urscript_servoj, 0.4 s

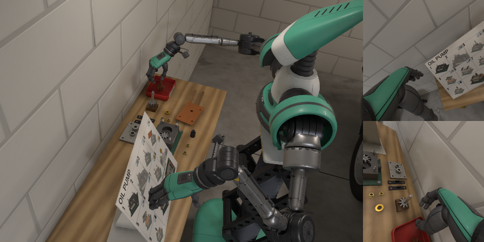R joints 35 62 -33 85 85 -57 -29, 528 -365 136, 1 2 -100, 82 56 2, 33, tips 15 23 125, 24 70 126, 6 71 125, -10 40 66, -21 39 60. L joints 2 57 41 118 66 -101 4, 373 466 342, 0 0 -100, -100 0 0, 96, tips 15 12 123, 21 -106 124, 4 -106 125, -13 -107 122, -28 -104 102. Torso joints 369. Base. Camera 390 1023 1132, 0 -74 -67, -99 -9 11
servoj([0.6108, 1.0888, -0.5829, 1.4866, 1.4851, -0.9984, -0.5059]) # right
rq_move(168) # right
set_thumb([0.015, 0.023, 0.125]) # right
set_index([0.024, 0.070, 0.126]) # right
set_middle([0.006, 0.071, 0.125]) # right
set_ring([-0.010, 0.040, 0.066]) # right
set_little([-0.021, 0.039, 0.060]) # right
servoj([0.0300, 0.9888, 0.7165, 2.0538, 1.1553, -1.7671, 0.0684]) # left
rq_move(0) # left
set_thumb([0.015, 0.012, 0.123]) # left
set_index([0.021, -0.106, 0.124]) # left
set_middle([0.004, -0.106, 0.125]) # left
set_ring([-0.013, -0.107, 0.122]) # left
set_little([-0.028, -0.104, 0.102]) # left
set_torso([0.369])
set_base([0.000, 0.000, 0.0000])

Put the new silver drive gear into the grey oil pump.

servoj([0.6581, 0.9887, -0.6564, 1.5499, 1.3088, -1.0007, -0.3296]) # right
set_index([0.024, 0.071, 0.126]) # right
set_ring([-0.010, 0.041, 0.066]) # right
set_little([-0.021, 0.039, 0.059]) # right
servoj([0.0301, 0.9886, 0.7170, 2.0550, 1.1557, -1.7677, 0.0693]) # left
